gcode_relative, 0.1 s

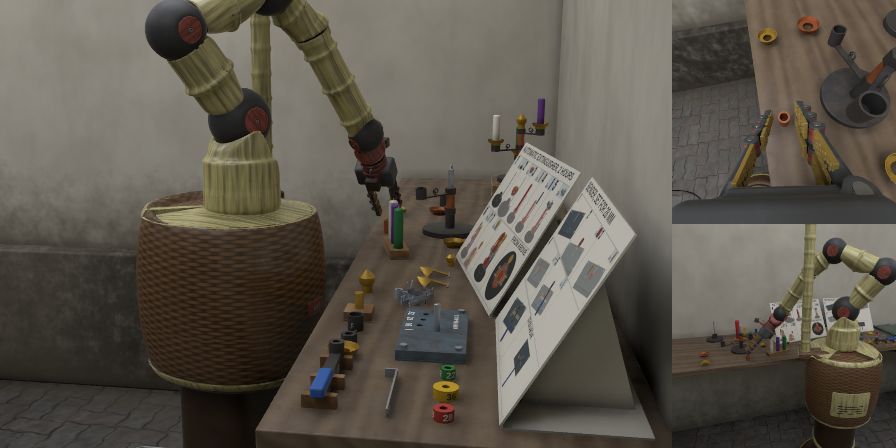R 156 493 65, -7 65 -76, 99 10 0, 35. Camera 945 -1457 499, -42 88 -22, 90 43 -1

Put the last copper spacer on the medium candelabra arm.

G91 G1 X-0.1 Y0.6 Z-8.1
